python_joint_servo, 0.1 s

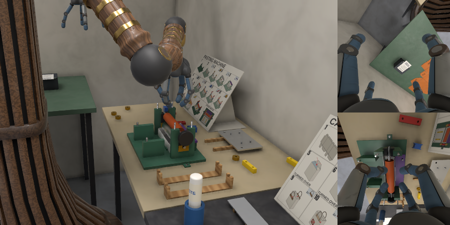R joints 59 47 -108 124 44 -103 113, 471 -137 175, 0 -3 -100, 69 -72 2, 53, tips 0 -37 178, 36 0 178, 0 36 178, -37 0 178. L joints 14 93 100 130 -86 -80 -54, 204 660 383, 0 0 -100, 0 -100 0, 195, tips 0 110 179, 110 0 179, 0 -110 179, -110 0 179. Torso joints 544. Base. Camera 51 -1338 605, 30 89 -35, 95 -31 2
right.servo_j([1.034, 0.820, -1.876, 2.156, 0.775, -1.790, 1.966])
right.gripper.move(0.053)
right.move_thumb(0.000, -0.037, 0.178)
right.move_index(0.036, 0.000, 0.178)
right.move_middle(0.000, 0.036, 0.178)
right.move_ring(-0.037, 0.000, 0.178)
left.servo_j([0.241, 1.627, 1.747, 2.270, -1.500, -1.401, -0.942])
left.gripper.move(0.195)
left.move_thumb(0.000, 0.110, 0.179)
left.move_index(0.110, 0.000, 0.179)
left.move_middle(0.000, -0.110, 0.179)
left.move_ring(-0.110, 0.000, 0.179)
torso.move(0.544)
base.move(0.000, 0.000, 0.000)

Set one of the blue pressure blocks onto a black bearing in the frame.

right.servo_j([0.896, 0.806, -1.802, 2.118, 0.791, -1.818, 2.039])
right.gripper.move(0.055)
right.move_thumb(0.000, -0.037, 0.179)
right.move_index(0.037, 0.000, 0.179)
right.move_middle(0.000, 0.037, 0.179)
right.move_ring(-0.038, 0.000, 0.178)
left.servo_j([0.243, 1.626, 1.748, 2.270, -1.498, -1.401, -0.944])
